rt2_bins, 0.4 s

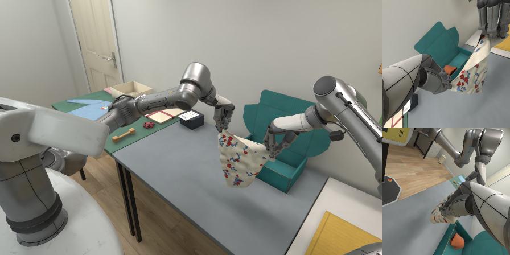R 638 -129 308, 6 13 -99, -34 93 10, 0, tips 18 49 135, 28 55 136, 7 55 137, -12 47 129. L 640 76 308, 0 0 -100, -97 25 0, 0, tips 18 -47 134, 27 -53 135, 5 -46 132, -11 -51 131. Base. Camera 52 -313 724, 63 58 -51, 68 -73 1

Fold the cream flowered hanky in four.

0 128 129 128 128 128 128 255 128 128 128 128 128 128 128 128 128 128 128 128 127 128 127 128 128 128 254 128 128 128 128 128 128 128 128 128 128 128 128 128 128 128
